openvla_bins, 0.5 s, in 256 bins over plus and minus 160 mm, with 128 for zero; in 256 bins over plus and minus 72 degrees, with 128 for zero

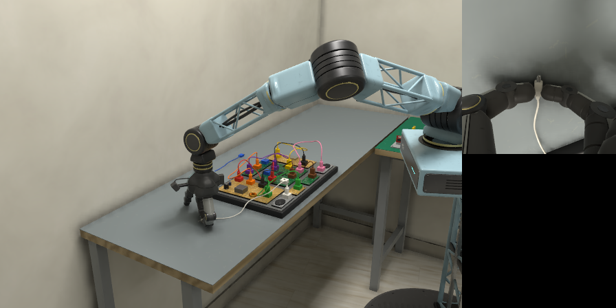R -82 213 1506, 2 93 36, -31 -34 89, 7, tips 0 -17 157, 30 124 157, 0 13 160, -30 124 158. Base. Camera 739, -3 -93 -36

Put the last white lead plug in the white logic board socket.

171 92 112 127 97 116 0 128 128 128 128 128 128 128 128 128 128 128 128 128 128 128
